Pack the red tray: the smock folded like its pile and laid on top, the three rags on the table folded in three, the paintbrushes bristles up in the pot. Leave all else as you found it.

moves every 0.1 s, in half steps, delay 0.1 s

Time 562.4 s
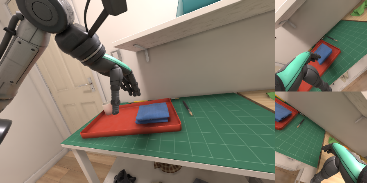C515 R578529276499600500545501590096t515488623i521606624m504606625r487607622l472604602e610520191 L487522313500600500455499411096t515512623i521394624m504394625r487393622l472396602e402516290 E529491

hold
E492502
E470508
E439517
E405527
E377534
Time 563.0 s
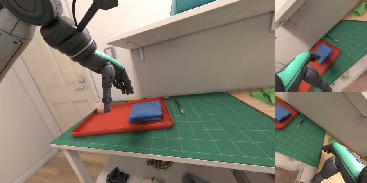C519 R571528286499600500532501595096t515488623i521606624m504606625r487607622l472604602e614518206 L476520311500600500468500405096t515512623i521394624m504394625r487393622l472396602e395514276 E521493

E357540
E349542
E352541
E367537
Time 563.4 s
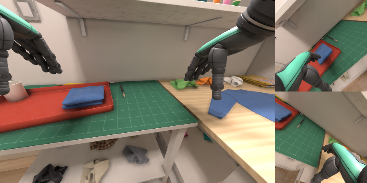C529 R537524312500600499487501599096t515488623i521606624m504606625r487607622l472604602e611515259 L441517292500600500513500401096t515512623i521394624m504394625r487393622l472396602e383510226 E492501

E393530
E428520
hold
hold
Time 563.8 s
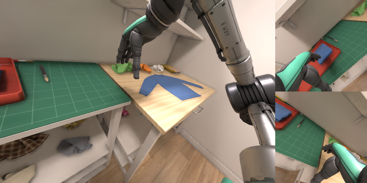C531 R491523320500600499443501582096t515488623i521606624m504606625r487607622l472604602e582513308 L416516258500600500557500418096t515512623i521394624m504394625r487393622l472396602e395509172 E462509

hold
hold
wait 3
R500496498 L502496498
R502486498e498496500 L502486498e499498506
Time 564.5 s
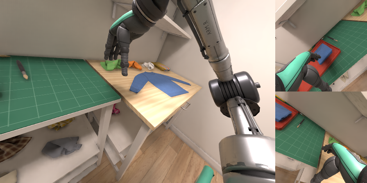C531 R488523320500600499440501580096t515488623i521606624m504606625r487607622l472604602e579513310 L415516255500600500560499420096t515512623i521394624m504394625r487393622l472396602e397509169 E460510

R502474496e496488500 L502474496e499490508
R504462496502500502500e498476496 L502464496502500502500e501478506
R504454496e501462492 L504456496e504466500
R502450498e499456490 L504450496e506462503
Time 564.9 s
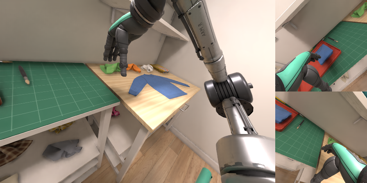C529 R487523321499600500440500580096t515488623i521606624m504606625r487607622l472604602e576516313 L413516256500600500560500420096t515512623i521394624m504394625r487393622l472396602e396513171 E460510

R500452500e495460492 L502450500e505466506
R500454500e497460492 L498454502e506464503
R500458500e501458490 L500460500e506464495
R502458498e503456488 L502458498e508460495
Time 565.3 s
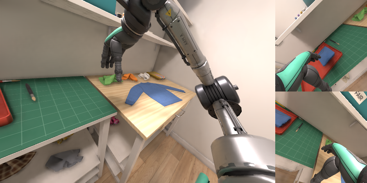C527 R482526326499600500438500579096t515488623i521606624m504606625r487607622l472604602e571520317 L409519260499600500561501421096t515512623i521394624m504394625r487393622l472396602e394517176 E460510

R500460498e505458488 L502460498e507460493
R500462500502500500500e503460490 L500462500e507462493
R500466502e503462490 L498466502e505466493
R500462500e503458488 L500462500e507462493
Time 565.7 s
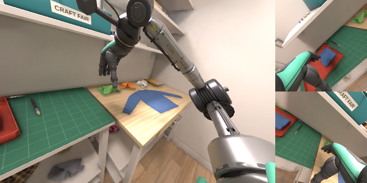C524 R477530331499600500438499578096t515488623i521606624m504606625r487607622l472604602e567524321 L405522264499600500562501422096t515512623i521394624m504394625r487393622l472396602e393521180 E460510

R500456498e503452488 L502456500e508458495
R500458498e503454488 L500458500e508458495
R500458500e503456488 L500460500e508460495
R500460502e503456488 L498460500e508462493
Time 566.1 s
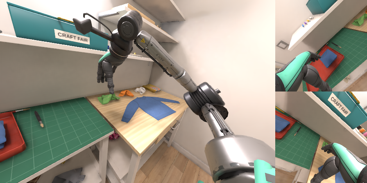C521 R471534337499600501437499578096t515488623i521606624m504606625r487607622l472604602e562526324 L400527269499600500563501422096t515512623i521394624m504394625r487393622l472396602e391525184 E460510

R500460502e501456488 L500458500e510462497
R500460500e501456490 L500458500e510460497
R500464500e501460490 L500464500e508464495
R500468500498500500500e501466492 L500470500e508470499
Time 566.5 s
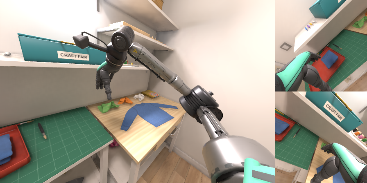C519 R467537341499600501436499577096t515488623i521606624m504606625r487607622l472604602e558528327 L396530273499600500563501423096t515512623i521394624m504394625r487393622l472396602e389528187 E460510

R498466502e499462492 L498466502e508468499
R498462502e499460490 L498462502e508466499
R500460500e499458490 L500460500e508466501
R500456500e501456490 L500458500500500500500e510462501
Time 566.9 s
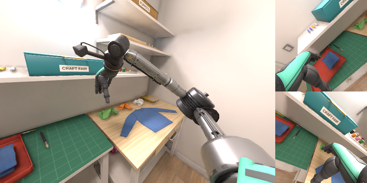C517 R463540345499600500436500577096t515488623i521606624m504606625r487607622l472604602e555530329 L393533277499600500564501423096t515512623i521394624m504394625r487393622l472396602e388531191 E460510

R500458500e499456490 L500460500e510462501
R500464500e501458490 L498462502e508466504
R498470502e502460492 L500468502500500498500e508472502
R498480502500500498500e500472494 L498480502e506482506
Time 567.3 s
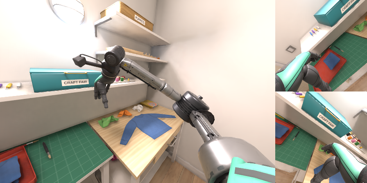C515 R459543349499600500436500577096t515488623i521606624m504606625r487607622l472604602e552533331 L389536281500600500564500423096t515512623i521394624m504394625r487393622l472396602e387536195 E460510

R498488502 L498490502e502498506
R500498502 L498500502498500500500e500508508
hold
R500494500
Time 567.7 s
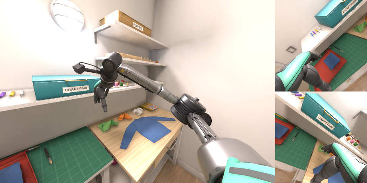C515 R458546351501600499436501577096t515488623i521606624m504606625r487607622l472604602e550536333 L388539282501600500564499423096t515512623i521394624m504394625r487393622l472396602e386540197 E460510

hold
hold
E496506
E481527
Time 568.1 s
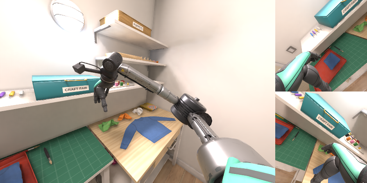C515 R458546351500600500436500577096t515488623i521606624m504606625r487607622l472604602e550535332 L388538282500600499564499423096t515512623i521394624m504394625r487393622l472396602e386540198 E460510

E459559
E439589
E428605
E432599
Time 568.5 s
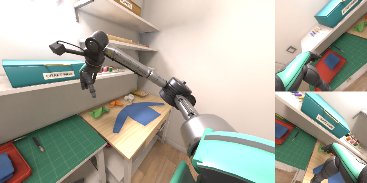C528 R437540342500600500424500565096t515488623i521606624m504606625r487607622l472604602e531530340 L380533263500600499576499435096t515512623i521394624m504394625r487393622l472396602e392534179 E450524

E450572
hold
hold
hold
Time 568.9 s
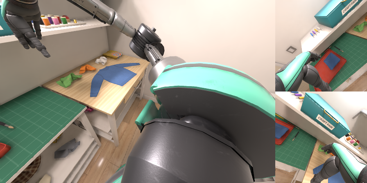C544 R414534330500600500412500548096t515488623i521606624m504606625r487607622l472604602e507524346 L374526240501600500588499452096t515512623i521394624m504394625r487393622l472396602e403528161 E439541

hold
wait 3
B500499500
B500495501
B501490501
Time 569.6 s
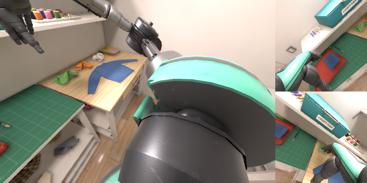C545 R413533329500600500412500547096t515488623i521606624m504606625r487607622l472604602e506523347 L374526239501600500588499453096t515512623i521394624m504394625r487393622l472396602e405528160 E438542

R502500504498500500500 B501484502
B501479502
B501474503
R504498502 B502470503
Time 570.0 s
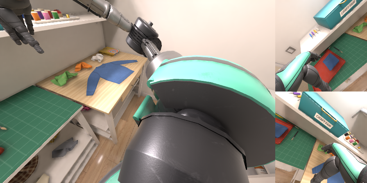C545 R413533329501600499412501547096t515488623i521606624m504606625r487607622l472604602e506523348 L374526239501600500588499453096t515512623i521394624m504394625r487393622l472396602e405528161 E438542

B502465503
B502461504
B502457505
B503453505
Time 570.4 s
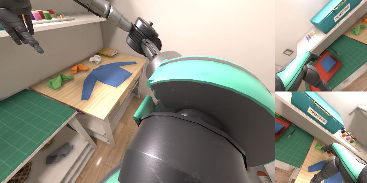C545 R413533329501600499412501547096t515488623i521606624m504606625r487607622l472604602e506523349 L374526239501600500588499453096t515512623i521394624m504394625r487393622l472396602e406528162 E438542

B503449505
B503445506
B503442506
B503440506
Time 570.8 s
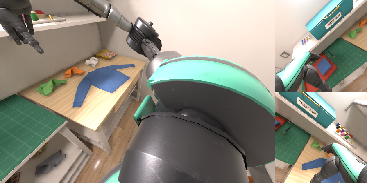C545 R413533329501600499412501547096t515488623i521606624m504606625r487607622l472604602e507523350 L374526239501600500588499453096t515512623i521394624m504394625r487393622l472396602e406528163 E438542

B504438506
B504435507
B504433507
B504432507
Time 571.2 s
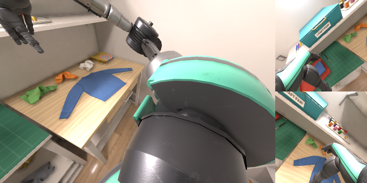C545 R413533329500600499412501547096t515488623i521606624m504606625r487607622l472604602e505523347 L374526239501600500588499453096t515512623i521394624m504394625r487393622l472396602e404528160 E438542

B504432507
B504431508
B504431508
B504431507
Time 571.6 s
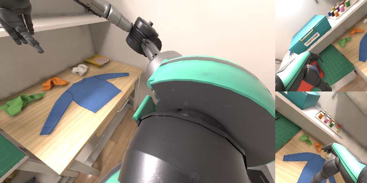C545 R413533329500600499412501547096t515488623i521606624m504606625r487607622l472604602e505523346 L374526239501600500588499453096t515512623i521394624m504394625r487393622l472396602e404528160 E438542

B503432507
B503433507
B504435507
B504436506
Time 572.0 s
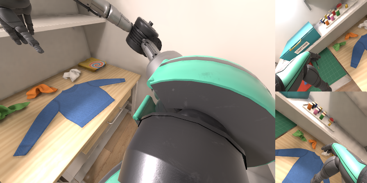C545 R413533329500600499412501547096t515488623i521606624m504606625r487607622l472604602e505523346 L374526239501600499588499453096t515512623i521394624m504394625r487393622l472396602e404528159 E438542

B504438506
B503441506
B503445506
B503448506
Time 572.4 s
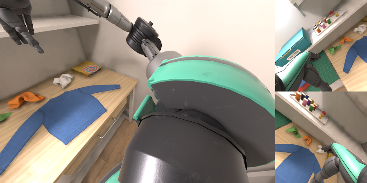C545 R413533329500600499412501547096t515488623i521606624m504606625r487607622l472604602e506523348 L374526239501600499588499453096t515512623i521394624m504394625r487393622l472396602e406528161 E438542

B503451506
B503454505
B502458504
B502463504
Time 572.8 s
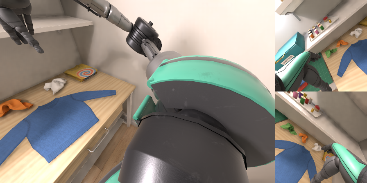C545 R413533329500600499412501547096t515488623i521606624m504606625r487607622l472604602e505523346 L374526239500600500588499453096t515512623i521394624m504394625r487393622l472396602e404528160 E438542

B502468503
B502472503
B501477502
B500482502
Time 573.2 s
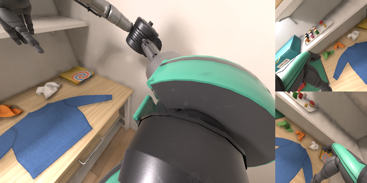C545 R413533329500600499412501547096t515488623i521606624m504606625r487607622l472604602e506523347 L374526239500600499588499453096t515512623i521394624m504394625r487393622l472396602e405528160 E438542

B500488501
B501493501
hold
hold
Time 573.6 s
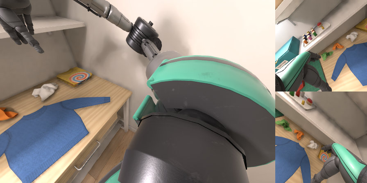C545 R413533329500600499412501547096t515488623i521606624m504606625r487607622l472604602e505523346 L374526239500600499588499453096t515512623i521394624m504394625r487393622l472396602e404528159 E438542

hold
hold
hold
hold
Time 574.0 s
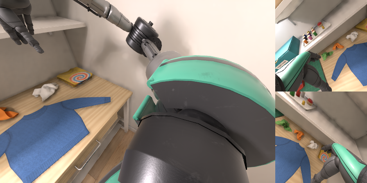C545 R413533329501600499412501547096t515488623i521606624m504606625r487607622l472604602e506523347 L374526239501600500588499453096t515512623i521394624m504394625r487393622l472396602e405528160 E438542

hold
hold
E504500
E521499
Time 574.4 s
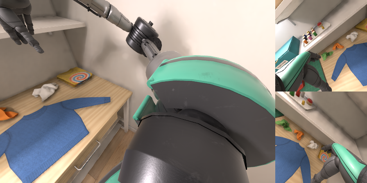C545 R413533329500600499412501547096t515488623i521606624m504606625r487607622l472604602e506523346 L374526239501600500588499453096t515512623i521394624m504394625r487393622l472396602e404528160 E438542

E550497
E584495
E615493
E637491
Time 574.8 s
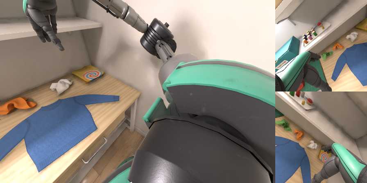C545 R437533345500600499424501565096t515488623i521606624m504606625r487607622l472604602e531523342 L379526266500600499576499435096t515512623i521394624m504394625r487393622l472396602e391527182 E451541

E646491
E641491
E623492
E593494
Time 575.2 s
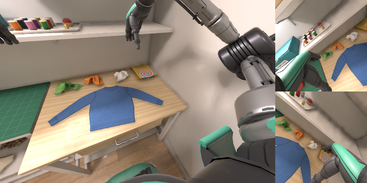C545 R514533360500600499474501597096t515488623i521606624m504606625r487607622l472604602e590523304 L422526327500600499526499403096t515512623i521394624m504394625r487393622l472396602e384528251 E485539

E557496
hold
hold
hold
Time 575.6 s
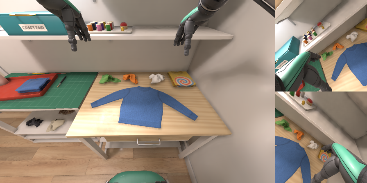C544 R547533352499600499499501600096t515488623i521606624m504606625r487607622l472604602e606524279 L449526343500600499501499400096t515512623i521394624m504394625r487393622l472396602e394528279 E500538

hold
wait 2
R500500500 L500500500
R500510500e500514504 L500510500e506522510
R500528502e500536510 L500528502e515552521
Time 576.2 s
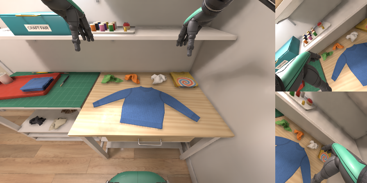C544 R547533351499600499500501600096t515488623i521606624m504606625r487607622l472604602e606524278 L450526344500600499500499400096t515512623i521394624m504394625r487393622l472396602e394528280 E500538

R500548504498500500500e501556514 L500548504498500500500e517574527
R500554506e503560514 L500556506e515578525
R500556502e505560512 L500554502e513576523
R500544498e505554512 L500544498e513566523
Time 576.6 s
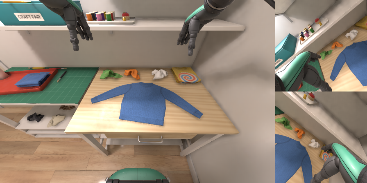C546 R547535348499600498500502600096t515488623i521606624m504606625r487607622l472604602e607526277 L450528340500600499500499400096t515512623i521394624m504394625r487393622l472396602e397535281 E500538

R500540496e503552512 L500540496e511560521
R500534496e503548514 L500536496e505550518
R500528498e501546516 L500528498e501536516
R500512498e499534514 L500512496e501522512
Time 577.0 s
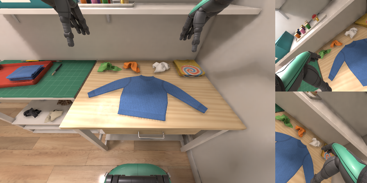C548 R547533344499600499500501600096t515488623i521606624m504606625r487607622l472604602e608525275 L450525336500600499500499400096t515512623i521394624m504394625r487393622l472396602e398535280 E500538

R500498496502500500500e498516508 Le500506506
L500492496502500500500
hold
hold
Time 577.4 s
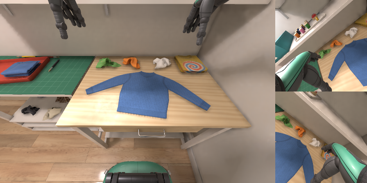C549 R547529341499600500500500600096t515488623i521606624m504606625r487607622l472604602e607525275 L450522333500600500500500400096t515512623i521394624m504394625r487393622l472396602e398533280 E500538

hold
R501522514t500502500i500499500r500498500l500498501 L513524517500504500500t500498500i500501500m500501500r500503500l500502501e492500494
R499540522t500508502i500496501m500498500r500495500l500497502 L526544533500506500500t500492502i500504501m500502500r500505500l500503502e488496491
R499550528t500504501i500496501m500495500 L532554538500506500500t500496501i500504501m500505500e490492493
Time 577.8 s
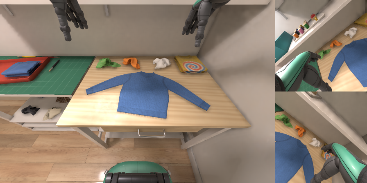C549 R547532343499600500500500600096t515490623i521604625m504606625r487605622l472603603e607526275 L451525336500600500498500400096t515510623i521395625m504394625r488395622l472397603e397533280 E500538

R501548528t500509502i500494502m500498500r500495500l500497502 L530552539500506500500t500491502i500506502m500502500r500504500l500503502e496498496
R501548528t500502500i500496500m500498500r500498500l500499500 L530552539500508500500t500498500i500504500m500502500r500502500l500501500
R499546528t500503500i500495500m500495500r500496500l500497502 L530550539502508498500t500497500i500505500m500505500r500505500l500503502
R499548528l500499501 L532554538502508498500l500501501
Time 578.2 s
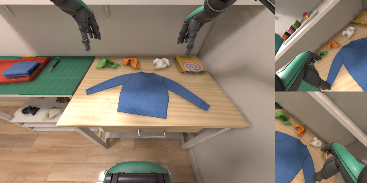C549 R547544350499600499500501600088t515497625i521597626m504601625r488600622l472600605e607531276 L458537345500600499493499400088t515503625i521403626m504399625r488401622l472400605e398534280 E500538

R499546526t500503500i500497500m500495500r500495500 L530552539500508500500t500497500i500503500m500505500r500505500
R499546526500498498500m500495500l500498501 L530550539500508500500t500499500i500501500m500501500l500502501
R499546528t500505500i500498500m500499500r500495500l500495502 L530552539502506500500t500494500i500503500m500502500r500505500l500505502
R499546528t500500499m500498500r500498500l500498501 L532552536502506500500t499500500i500501500m500502500r500502500l500502501
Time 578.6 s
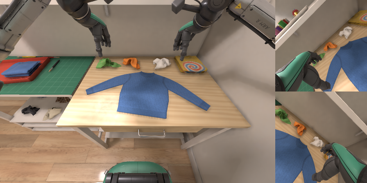C549 R546553355500600499499501600080t515500625i521594626m504595625r488594622l472596607e606534277 L464548354500600499487499401081t515500625i521406626m504403625r488406622l472404607e402539283 E500538

R501546526t500503500i500496500m500495500r500495500l500495502 L530552537500508500500t500497500i500504500m500505500r500505500l500505502
R501546526t500504500l500498501 L530550539500508498500t500497500i500504500m500505500l500502501
R499548528t500505500i500496500m500495500r500495500l500495501 L530550539502508498500t500497500m500505500r500505500l500505501
R499546528t500504500i500496500m500495500 L530552539502506500500t500497500i500504500m500505500
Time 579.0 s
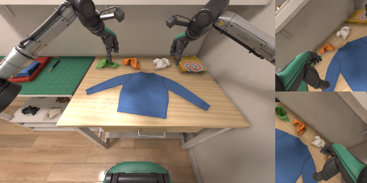C549 R546563361500600499499501600071t515504625i521590626m504591625r488589622l472590609e604538278 L470559362500600499481499402072t515497625i521410626m504409625r488411622l472410609e407543286 E500538

R499546526t500504500i500496500m500495500r500495500l500496500 L530552537502506500500t500497500i500504500m500505500r500505500l500504500
R501546526t500504500i500496500m500495500 L530552537502508500500i500504500m500505500e527512511
R499548526t500504500i500496500m500495500r500495500l500497500 L528552537502508500500t500497500i500504500m500505500r500505500l500504500e527510511
R501548528t500504500i500496500m500496500 L526552537t500497500i500504500m500505500r500503500
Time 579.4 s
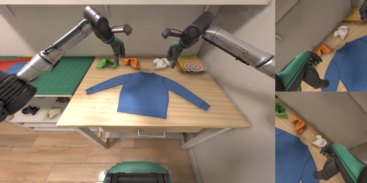C549 R546573367500600499499501600061t515509625i521585626m504584625r488584622l472586609e602541280 L476570371500600500476500403064t515494625i521415626m504415625r488416622l472415609e413546288 E500538

R501550526t500504500i500496500m500495500r500496500l500496500 L524554535500502500500t500495500i500504500m500505500r500504500l500503500
R501552526t500504500i500496500 L522556533t500497500i500504500m500504500l500502500
R501552526t500505500m500498500r500496500l500496500 L520558533t500497500i500505500m500505500r500504500l500503500
R499554526t500501500m500498500r500498500 L518560533t500497500
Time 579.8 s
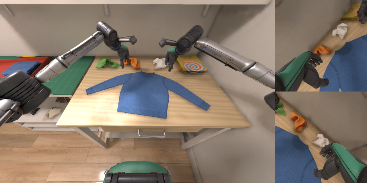C549 R546583372500600499499501600052t515513625i521581626m504580625r488580622l472582609e600544281 L480581377500600499475499403056t515490625i521419626m504420625r488420622l472418609e419548290 E500538

R501554526t500504500i500495500m500496500r500496500l500496500 L518560533t500497500i500505500m500504500r500504500l500504500
R501554526t500504500i500497500m500499500 L518560533t500496500
R501554524t500513498i500493499m500497499r500496500l500496500 L518558533t500496500i500504500m500504500r500504500l500504500
R501554526t500503500i500496500m500496500r500497500 L518558533t500495500
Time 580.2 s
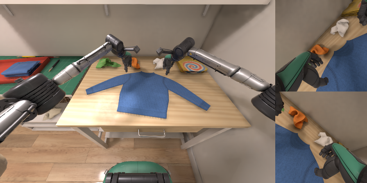C549 R546596378500600499499501600042t515520624i521576625m504577625r488576622l472577609e595549283 L483595386500600499475499403045t515485625i521425626m504425625r488425622l472423609e430552292 E500538

R501552524t500504500i500496500m500497500 L517554529t500495500
R501532514t501511498i500492499m500496500 L511534517i500502500
R500510504t500501500i500499500m500499500 Lt500493498i500504499m500502499
Rt499495500i500502500 L500498500t500498500i501500500m499500500
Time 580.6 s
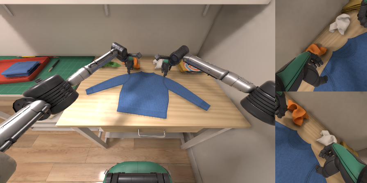C550 R546603381500600499499501600027t516529623i521568625m504573625r488574622l472575609e591551284 L485603390500600499475499403037t515480624i521428625m504428625r488426622l472424609e437553293 E500538

Rt499492501 Li500499500m500499500
hold
L500500500t500501500i500499500
hold
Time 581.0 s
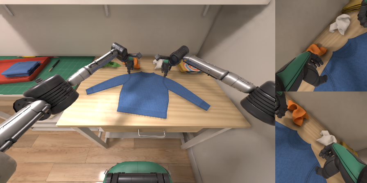C549 R546603381500600499499501600037t515521624i521573625m504573625r488574622l472575609e591551284 L486603390500600500475500403037t515479625i521427625m504427625r488426622l472424609e437553293 E500538

R498502500 L500504500
R498512500 L500512500
R498520500 L500522500
R498522500502500500500 L500524502
